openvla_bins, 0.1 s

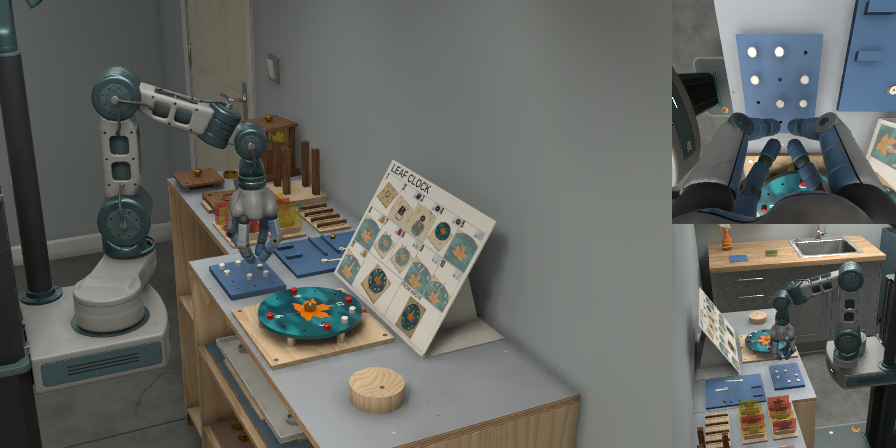R -181 65 1952, 0 93 37, 93 13 -33, 21, tips 0 -20 158, 20 0 157, 0 20 157, -20 0 158. Base. Camera 871, 0 -93 -38

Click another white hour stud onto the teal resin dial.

123 133 135 128 128 128 33 128 128 128 128 128 128 128 128 128 128 128 128 128 128 128
